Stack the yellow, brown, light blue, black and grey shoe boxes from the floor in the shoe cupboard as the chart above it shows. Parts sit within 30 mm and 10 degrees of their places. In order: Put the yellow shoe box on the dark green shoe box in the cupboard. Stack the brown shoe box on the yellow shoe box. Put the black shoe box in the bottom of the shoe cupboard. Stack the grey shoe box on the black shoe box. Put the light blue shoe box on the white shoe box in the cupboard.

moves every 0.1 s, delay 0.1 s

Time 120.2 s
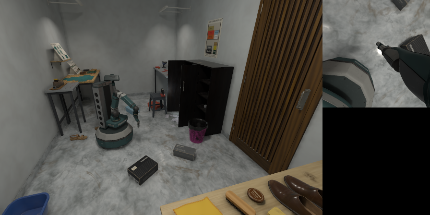C524 R402756707436569533561572468031t558603575i527644596m504653603e347657731

R518533466494507490500
R517533464494507490500
R515533463493506490500
R513532462493506490500
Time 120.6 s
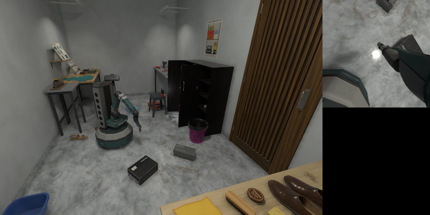C524 R410770693449579533566561457030t555604574i527644596m504653602e355660724

R512532462493507490500
R510532461493507490500
R508532460492506491500
R506532459492506491500
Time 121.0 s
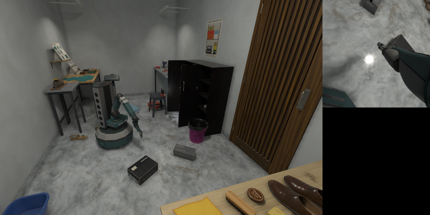C524 R416784676463588530569548445030t555604574i527644596m504653602e362665715

R505531458492506491500
R503531458492507491500
R501532457492507492500
R499531457491506492500
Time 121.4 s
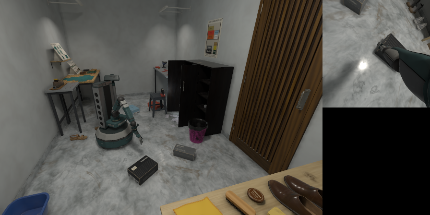C524 R419798659477594523568533434030t555604574i527644596m504653602e367673704

R498531457491506492500
R497531458491506492500
R495531457491506493500
R493528459492506494500
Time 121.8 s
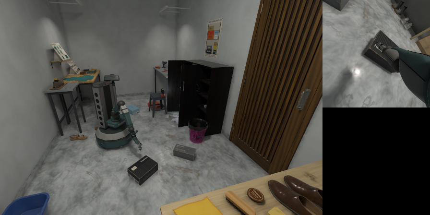C524 R420812640489598513564517425030t555604574i527644596m504653602e370683692

R493525465493505494500
R494519472494504495500
R495513480495503497500
R497508488
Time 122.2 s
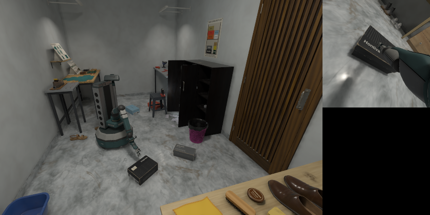C524 R418822625497600504559505419030t555604574i527644596m504653602e371694682

R498504494498501499500
R499502497
hold
hold
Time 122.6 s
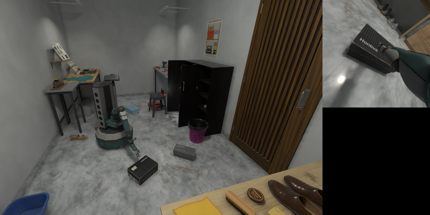C524 R417825622499600501557502418030t555604574i527644596m504653602e371697680

hold
R499510499499500500500
R499520497498500499500
R499525496498501499500
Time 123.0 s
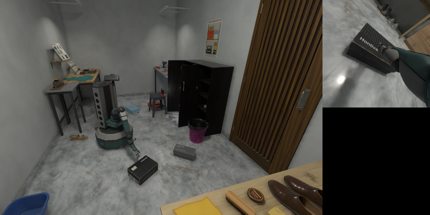C524 R417828621499600501558501418030t555604574i527644596m504653602e371698680

R499524497498501498500
R499523498
R499521499
R498519502
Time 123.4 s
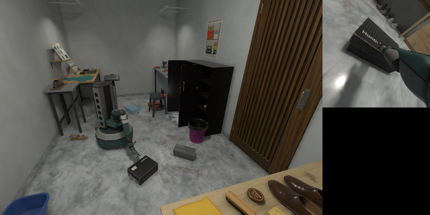C524 R416838620501600498557498418030t555604574i527644596m504654601e373706676

R496518504
R494518506500500500500i500499502m500498503
R493518508500500500500i500498503m499496506
R491518510498501499500m499494509
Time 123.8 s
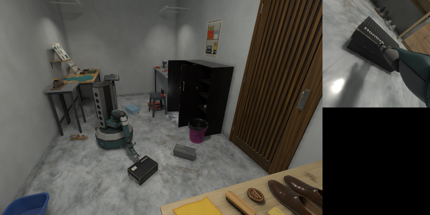C524 R415842621505600493557491418036t555604574i528649590m505661591e374711674

R489518511496501497500i499493509m499491512
R487519511495501496500i499492510m499490514
R487519512494501496500m498488515
R487520512493501495500i499492509m498488515
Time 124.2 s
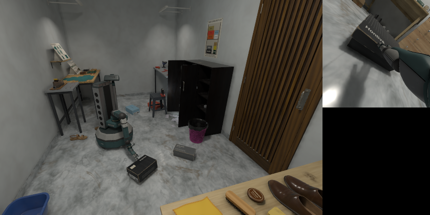C524 R412846623514597480554476420036t555604574i527648591m505661592e374716673

R487521511493501495500i500492509m499485517
R488522509493501495500i500493508m500485516
R489523508493501496500i501493508m500487514
R490524507494501497500i500493508m500488513
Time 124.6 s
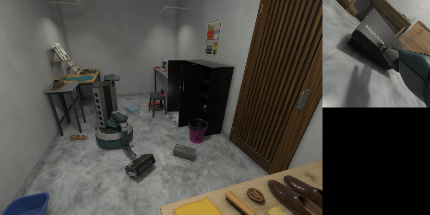C524 R407853627524590463549456425030t555604574i526643597m504655600e375728670

R492522506495501497500i500498502m500489510
R493517506497501497500i500504496m500504497
R494516506499501499500i500505494m501504496
R495513505501500501500i500504496m501506495
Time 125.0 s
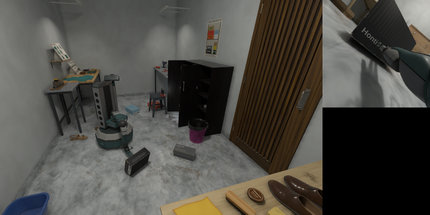C524 R404861629528586457546449427025t555604574i527641600m504647609e374741669

R495507506505500503500m501506494
R492490509509500506500m500505494
R488473513512501508500
R487461513513501508500
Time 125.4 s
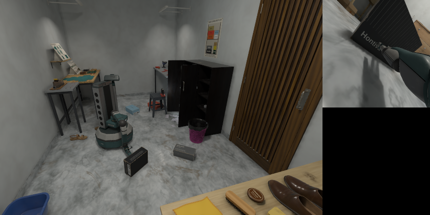C524 R401861633522591465548458423029t555604574i527643597m504653603e374739668

R489456511512501507500
R493450508510500506500
R496447505509500506500
R497444503509500505500
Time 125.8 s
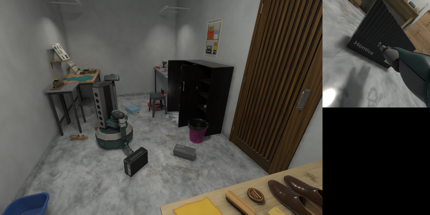C524 R396841638513597479551476417029t555604574i527643597m504653602e371713672

R498444501508500505500
R500445498508500505500
R503446494507500505500
R509448486507500504500
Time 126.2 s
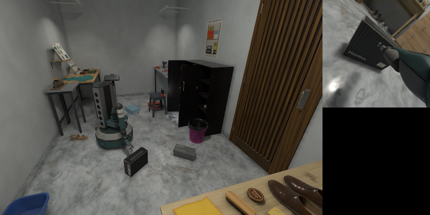C524 R396818638506599491552489415030t555604574i527643597m504653601e364687684

R515453478506500503500
R521462470504500503500
R525470463503499502500
R528478459
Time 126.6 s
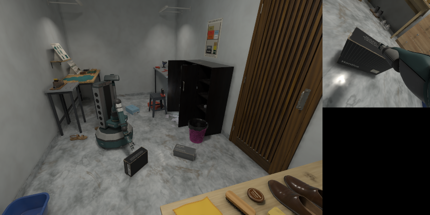C524 R403800628501600498553498415030t555604574i527643597m504653601e358675693

R529485458501500500500
R527489462
R523491468500499500500
R516494478
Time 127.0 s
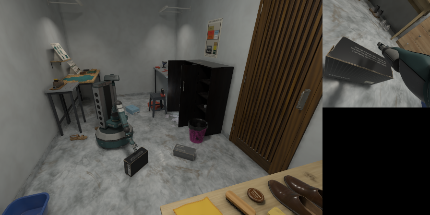C524 R414793611500600500553500415030t555604574i527643597m504653601e361680689

R510497487
R505498493
R503499496
hold
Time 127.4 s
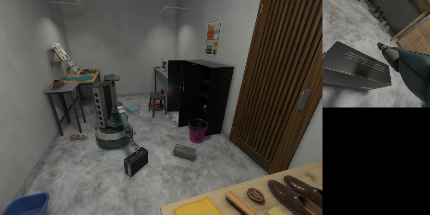C524 R418792606500600500553500415030t555604574i527643597m504653601e363684686

hold
hold
Rt504498501m500500501
Rt524479509i498496503m500497503
Rt529446525i496491507m500489506
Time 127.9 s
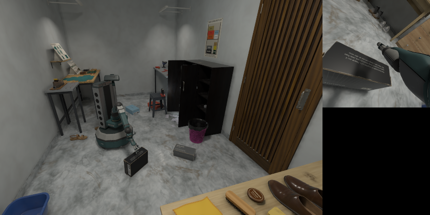C524 R419792605500600500553500415031t558603575i526643597m504654602e363684686

Rt508415537i496489508m500484505
Rt465400531i497491506m500486502
Rt436412509m500489500
Rt445446494
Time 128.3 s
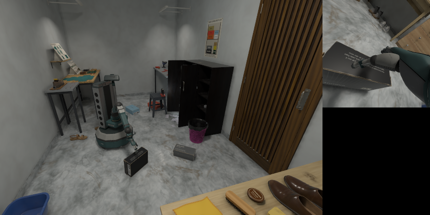C524 R419792606500600500553500416096t560504617i522631606m504635608e363684686

Rt469473488m500497500
hold
Rt498496496
R502503498500499501500t498499498
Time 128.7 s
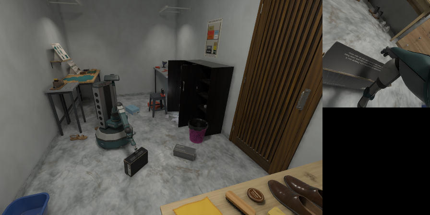C524 R419792606500600500553500416096t516464607i522630607m504631608e363684686

R508511492498494503500t499500499
R514520487497490505500
R516524485496489506500
R514523487496490505500t500501501i500499501m500499501
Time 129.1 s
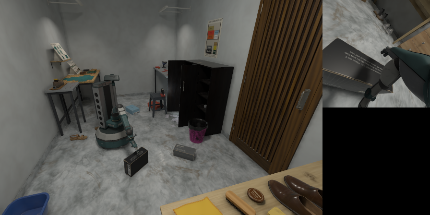C524 R423798601494600497562501421096t515464606i522630607m504631608e366689683

R508521493498494503500t500506505i499496503m500497502
R502520498t500504505i500495504m500495504
R500519501t500505504m500497502
R499517501t500498499i500501500
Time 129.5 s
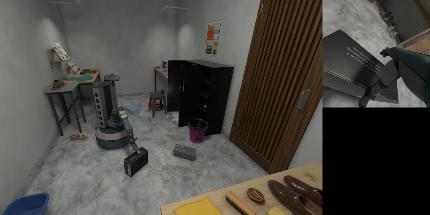C524 R425807599491599494567502426096t515468611i521626610m504627611e370698679

R500510501t500502501i500498501m500498501
Rt500513507i499490505m500493503
R500500500t500500501i500501500m500501500
Rt500504502i500498501m500499500
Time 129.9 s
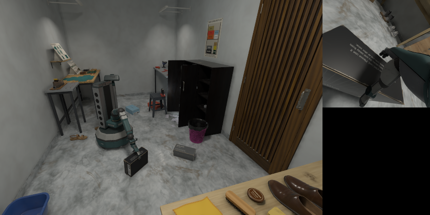C524 R425810599491599494567501426096t515475615i521621613m504623613e371701677

Rt500497499i500498503m500496505
Rt500506505i500490508m500489509
Rt500507504i500491507m500489508
Rt500507504i500488508m500487508
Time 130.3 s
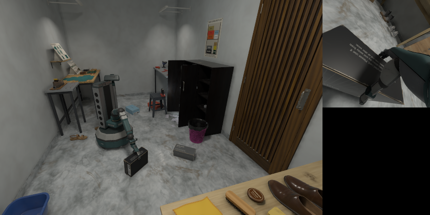C524 R425810599491599494567501426096t515476617i521617618m504617619e371701677

Rt500505503i500487507m500488505
Rt500504502i500494502m500496501
Rt501511503i500489503m500497499
Rt500515503i500489502
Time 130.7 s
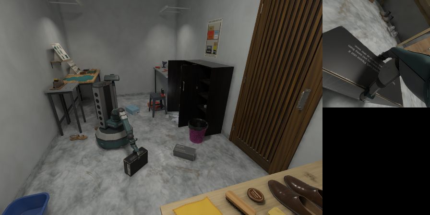C524 R425810599491599493567501426096t515479619i521609623m504607624e371700677

Rt500507501i500494501
Rt500502500i500493502m500496501
Rt499502500i500493502m500494501
Rt499508503i500489504m500490503
Rt499510503
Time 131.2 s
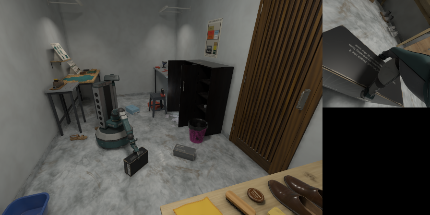C524 R425810599491599493567501426096t516483619i521607623m505608623e371700677

Rt499512504i500489504
Rt500513503i500488504m500491502
Rt500513503i499485504m500490502
hold
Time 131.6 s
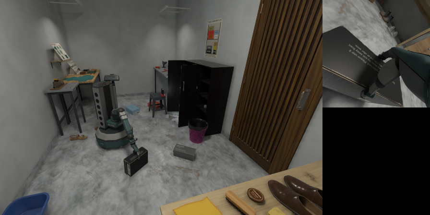C524 R426810599491599493567501426096t515484621i521609623m505608625e371700678

Rt500514503i499483505m500488502
Rt500516503
hold
Rt500518503i500481505m500487501
hold
Rt500520503i499480505m500486501
hold
Rt500521504i499479505m499485502
R499498500t500522504i499478505
R499492500t500524504m500484501
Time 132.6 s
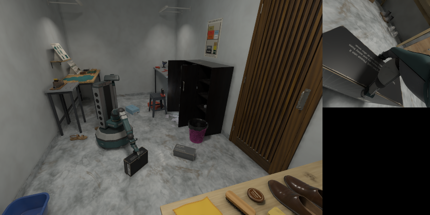C524 R426810599491599493567501426096t515485621i521608623m504608625e371700678

R498478501501500501500
R497463504502500501500t499527504i500478505m500484501
R498455508503500501500
R500454513504500501500t499529504i500477505
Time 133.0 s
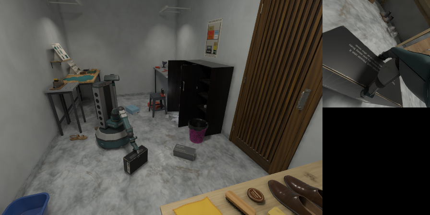C524 R425801600490599495567503426096t516484621i521607624m504607625e369695680

R503454517504500501500
R506453522504500500500t499531504i500475505m500482501
R508457530
R510464538503498499500t499533504i499473505
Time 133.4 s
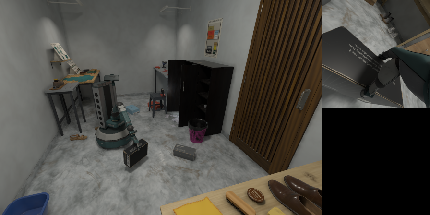C524 R426782607489599500567507426096t516485621i521607623m504607625e365683689

R511473545503497500500
R510481549503496500500t498535504i499472506m500480502
R509487552503495500500
R508490555503495501500
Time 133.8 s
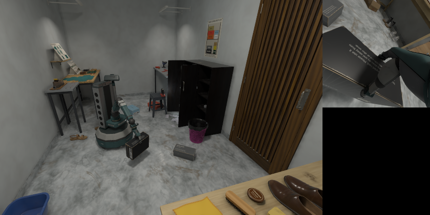C524 R429770626490599503570509429096t516485621i521608623m504607625e362672701

R505494555503494501500
R503496556502494501500
R500498556502494501500
R498499556502494501500
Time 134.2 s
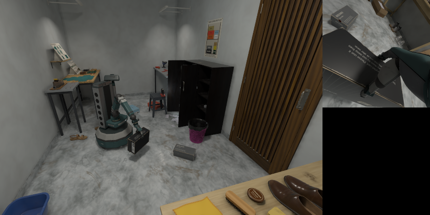C524 R431767649489599505576511436096t516484621i521609623m504607625e358664713

R495500556503493501500
R493499556503493501500
R490499555502493501500
R487500555502493501500t497535503i500471506m501479501
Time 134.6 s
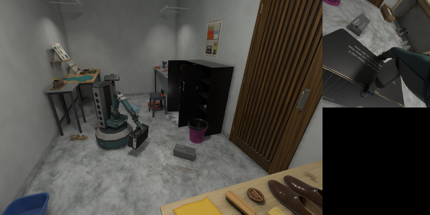C524 R428767672488599506582514444096t516484621i521609623m504608625e351659724

R484500554503493502500
R482500552503493502500
R486500538502495501500
R495500518
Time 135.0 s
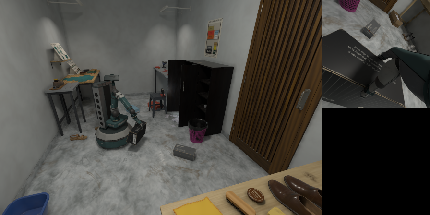C524 R421767694485599507587516453096t515484622i522609623m504608625e341655734

hold
hold
hold
hold
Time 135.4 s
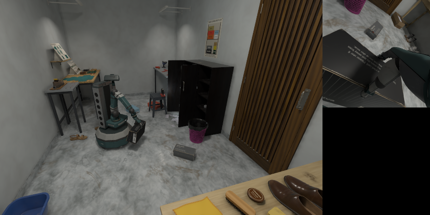C524 R419767698485599508588517455096t515484622i522609623m504608625e339655735

hold
B500500503
B501500508
B502500513
Rt498534503i498470506m501479501 B503500518
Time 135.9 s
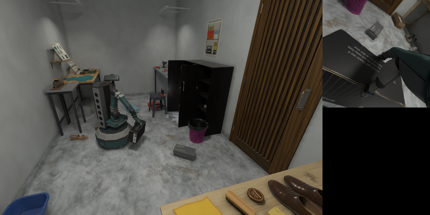C524 R420767699485599508588517456096t515484622i522609623m504608625e339655736

B503500523
R500499501 B504500528
B505500533
B505500537
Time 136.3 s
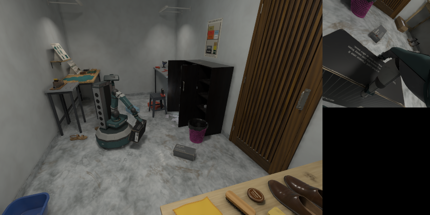C524 R424767706485599507591517461096t515484622i521609623m504608625e341655737

R500500500 B506500542
B506500546
B507500550
R500499501 B508500554
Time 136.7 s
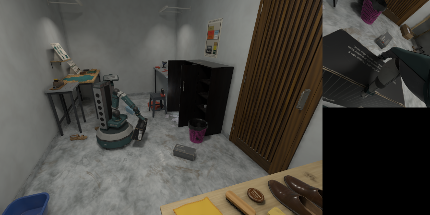C524 R431767719484599505595517473096t515484622i521609623m504608625e345655739

Rt499533503m501478501 B509500558
B509501562
B509501565
B509501568
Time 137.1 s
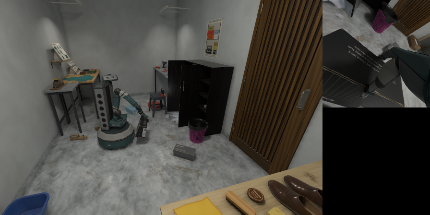C524 R437767738483599502598517490096t515484622i521609623m504608625e349655743

B510501571
B510501573
B511501576
B511501579
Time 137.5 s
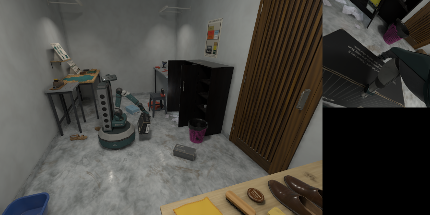C524 R440767762483599498598517511096t515484622i521609623m504608625e353655749

B512501581
B512501583
B512501583
B512501585
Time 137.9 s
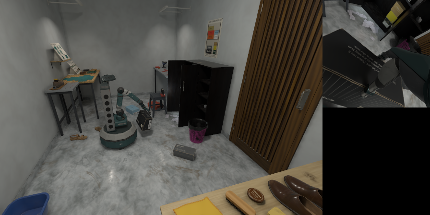C524 R438767791484599494593517534096t515484622i521609623m504608625e356655756

Rt498532503i498469506 B512501586
B512501587
B512501588
B512501587
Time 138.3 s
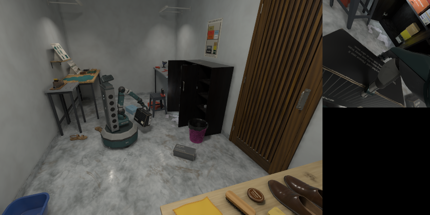C524 R427767819486599490581517557096t515484621i521609623m504608625e357655765

B512501587
B513501587
B512501586
B512501584
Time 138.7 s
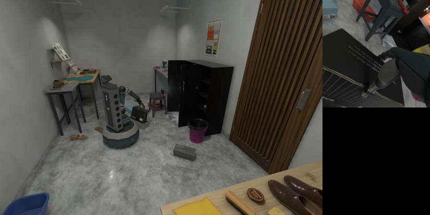C524 R410767844489599487563517576096t515484621i521609623m504608625e356655774

B512501584
B512501582
B511501580
B511501578
